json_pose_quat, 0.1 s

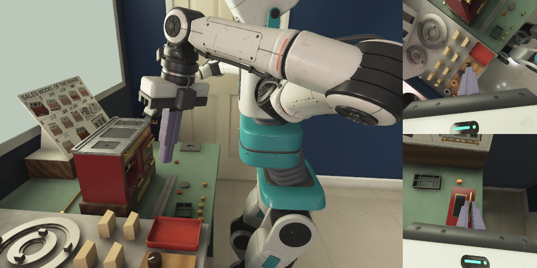R 631 -366 79, 50 -4 -87, -8 -100 0, 8. L 304 379 334, 20 0 -98, -69 -71 -14, 0. Base. Camera 167 871 592, 11 -92 -38, -99 -12 -1
{"right": {"position": [0.631, -0.366, 0.079], "rotation": [0.012, 0.965, -0.039, 0.258], "gripper": 0.008}, "left": {"position": [0.304, 0.379, 0.334], "rotation": [0.038, -0.919, 0.382, -0.094], "gripper": 0.000}, "base": [0.000, 0.000, 0.000]}

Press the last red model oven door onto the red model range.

{"right": {"position": [0.631, -0.366, 0.088], "rotation": [0.011, 0.965, -0.039, 0.259], "gripper": 0.000}, "left": {"position": [0.304, 0.380, 0.334]}}
